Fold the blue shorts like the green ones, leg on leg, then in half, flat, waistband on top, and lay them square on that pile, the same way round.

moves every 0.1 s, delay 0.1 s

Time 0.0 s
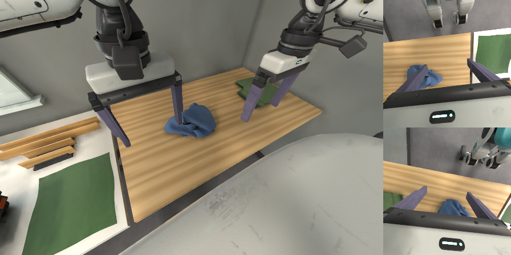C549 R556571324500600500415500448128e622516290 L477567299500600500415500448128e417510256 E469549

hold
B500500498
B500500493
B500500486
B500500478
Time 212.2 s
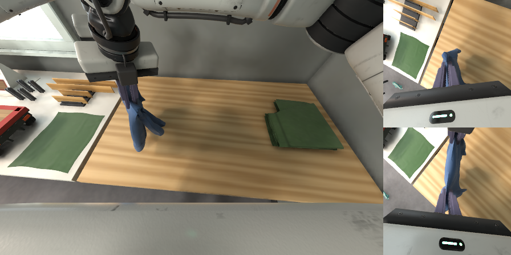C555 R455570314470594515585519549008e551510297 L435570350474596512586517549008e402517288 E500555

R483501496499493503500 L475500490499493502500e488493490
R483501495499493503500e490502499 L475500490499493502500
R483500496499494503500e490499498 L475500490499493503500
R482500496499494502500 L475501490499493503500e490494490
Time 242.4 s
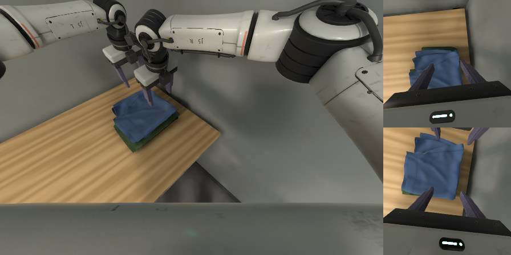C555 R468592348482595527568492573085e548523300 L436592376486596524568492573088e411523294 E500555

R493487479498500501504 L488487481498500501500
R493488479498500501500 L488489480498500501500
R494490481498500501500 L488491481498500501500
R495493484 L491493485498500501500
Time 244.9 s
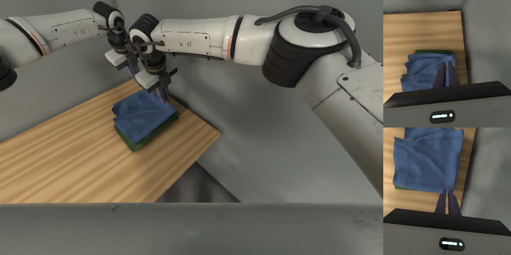C555 R473598349497597523567485572008e542524298 L436597384492595529567484573008e412527295 E500555

R505515508500500499500 L504515510
R505516507 L503516510501500500500
R504516506 L503516509
R503516505 L502515508
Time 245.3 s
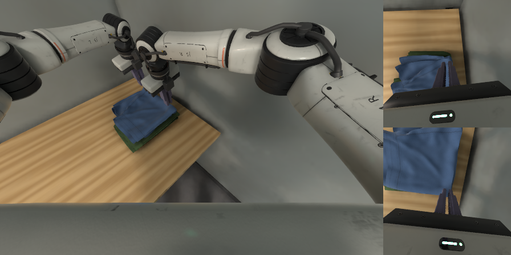C555 R475604352498597523567484572008e540528298 L437604388492595530566483573008e417532297 E500555

R502513505 L502513506
R501509503 L502509504
R501505501 L500505501
hold
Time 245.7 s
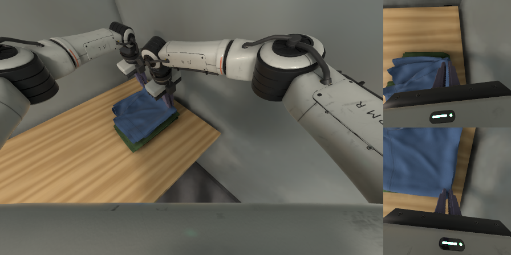C555 R476609354498597523567484573008e540532298 L438609390492595530567483573008e422536299 E500555

hold
hold
R500501500 L500501501
R500503500 L501503501
R500505500 L501505500
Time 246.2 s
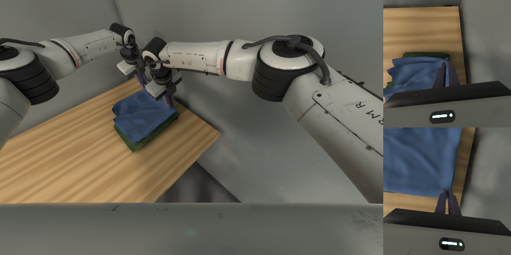C555 R476610354498597524567484572008e540532298 L438609390492595530567483573008e422536299 E500555

R500506501 L500505500
R500506501 L500506501
R500506500 L501506501
R501506500 L501506500
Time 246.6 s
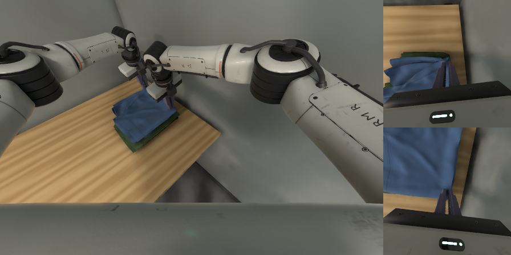C555 R476612354498597524567484572008e539534298 L438612391492595530567482573008e423537299 E500555

R501505500 L500506500
R500505500 L500506500
R500506500 L500505501
R500506501 L501505501
